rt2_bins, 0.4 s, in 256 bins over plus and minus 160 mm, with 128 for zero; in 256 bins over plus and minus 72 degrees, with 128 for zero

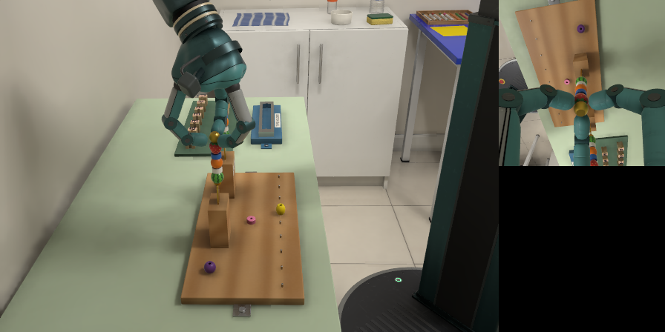R 606 -62 185, 0 0 -100, 24 -97 0, 20, tips 0 -18 137, 16 9 137, -16 9 136. Base. Camera 927 484 504, -50 -71 -49, -81 58 -3

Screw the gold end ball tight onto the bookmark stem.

0 128 127 128 128 128 109 237 128 130 128 126 127 128 130 127 128 128 128 128
